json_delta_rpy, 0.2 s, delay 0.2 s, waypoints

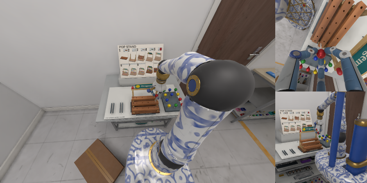R 419 -24 201, 2 0 -100, 100 0 2, 23, tips 0 -19 146, 17 9 146, -17 10 146. Base. Camera 17 146 738, 64 -4 -77, -7 -100 0

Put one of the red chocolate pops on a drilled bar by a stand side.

{"arm": {"position": {"x": -16.0, "y": 99.4, "z": -14.5}, "rotation": {"roll": 0.8, "pitch": 0.6, "yaw": 0.0}, "grip": 0.06, "thumb": {"thumb_x": 0.0, "thumb_y": 9.2, "thumb_z": -4.3}, "index": {"index_x": -12.0, "index_y": -6.9, "index_z": -6.1}, "middle": {"middle_x": 11.9, "middle_y": -7.2, "middle_z": -6.0}}, "base": {"forward": 0.1, "left": 0.0, "turn_left": 0.0}}
